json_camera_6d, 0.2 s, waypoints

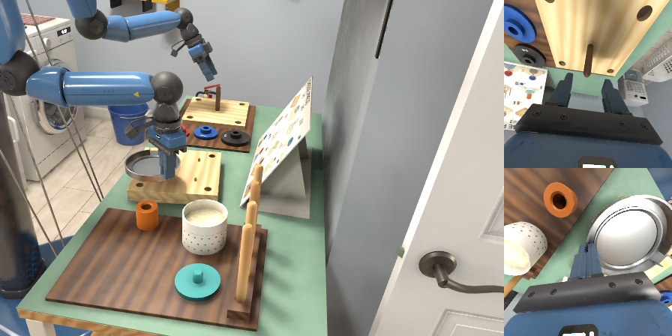R -214 11 1017, -9 86 51, -69 -42 59, 4. L -155 -356 1529, 42 80 42, 10 -50 86, 55. Base. Camera 664, 9 -85 -51
{"right": {"position": [-0.214, 0.011, 1.017], "rotation": [-0.716, 0.297, -0.632, -0.692, -0.421, 0.586], "gripper": 0.004}, "left": {"position": [-0.155, -0.356, 1.529], "rotation": [-0.902, 0.321, 0.290, 0.098, -0.502, 0.859], "gripper": 0.055}, "base": [0.000, 0.000, 0.000]}

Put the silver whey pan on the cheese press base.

{"right": {"position": [-0.204, 0.001, 1.037], "rotation": [-0.593, 0.370, -0.715, -0.801, -0.366, 0.474], "gripper": 0.000}, "left": {"position": [-0.155, -0.356, 1.529], "rotation": [-0.901, 0.321, 0.291, 0.098, -0.502, 0.859], "gripper": 0.055}, "base": [0.000, 0.000, 0.000]}
